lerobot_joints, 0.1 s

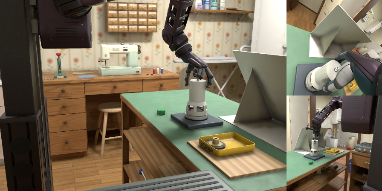R joints 108 12 -136 107 65 -71 140, 496 -68 147, -1 -1 -100, 80 -60 0, 66, tips 13 0 105, 20 79 106, 5 79 105, -8 35 51, -18 34 46. Torso joints 771. Base. Camera 93 -977 334, 21 95 -23, 98 -21 0
{"j1.pos": 107.8, "j2.pos": 11.7, "j3.pos": -135.9, "j4.pos": 107.4, "j5.pos": 65.5, "j6.pos": -71.0, "j7.pos": 140.0, "grip.pos": 82, "thumb_x.pos": 13.1, "thumb_y.pos": 0.1, "thumb_z.pos": 104.8, "index_x.pos": 19.9, "index_y.pos": 78.8, "index_z.pos": 105.6, "middle_x.pos": 5.3, "middle_y.pos": 79.0, "middle_z.pos": 105.2, "ring_x.pos": -8.4, "ring_y.pos": 35.1, "ring_z.pos": 50.6, "little_x.pos": -18.4, "little_y.pos": 33.6, "little_z.pos": 46.3, "t1.pos": 770.5, "forward.pos": 0.0, "left.pos": 0.0, "turn_left.pos": 0.0}

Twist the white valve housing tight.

{"j1.pos": 106.1, "j2.pos": 23.4, "j3.pos": -134.5, "j4.pos": 115.2, "j5.pos": 44.7, "j6.pos": -60.6, "j7.pos": 119.0, "grip.pos": 82, "thumb_x.pos": 13.4, "thumb_y.pos": -0.3, "thumb_z.pos": 104.8, "index_x.pos": 20.1, "index_y.pos": 78.3, "index_z.pos": 105.6, "middle_x.pos": 5.3, "middle_y.pos": 79.3, "middle_z.pos": 105.3, "ring_x.pos": -8.4, "ring_y.pos": 35.1, "ring_z.pos": 53.6, "little_x.pos": -17.4, "little_y.pos": 32.6, "little_z.pos": 48.8, "t1.pos": 771.9, "forward.pos": -0.1, "left.pos": 0.1, "turn_left.pos": 0.0}
